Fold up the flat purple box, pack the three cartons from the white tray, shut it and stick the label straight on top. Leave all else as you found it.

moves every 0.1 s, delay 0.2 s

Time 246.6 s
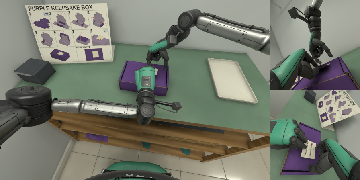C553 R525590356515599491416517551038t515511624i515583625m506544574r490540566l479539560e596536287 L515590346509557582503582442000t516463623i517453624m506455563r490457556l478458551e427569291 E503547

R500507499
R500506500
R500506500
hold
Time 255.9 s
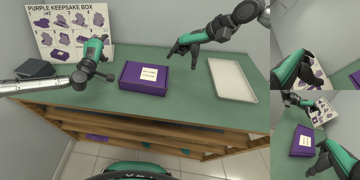C553 R545574345500600500421500561065t515493624i515601625m506544574r490540566l479539560e618532266 L466574370516550585491586450057t515502624i515404625m507456574r490460566l478461560e387544274 E503547

hold
hold
hold
hold
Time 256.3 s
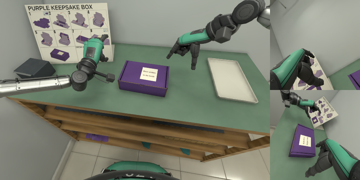C553 R545574345500600500421500561065t515493624i515601625m506544574r490540566l479539560e618532266 L466574370516550585491586450057t515502624i515404625m507456574r490460566l478461560e387544274 E503547

hold
hold
hold
hold
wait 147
done
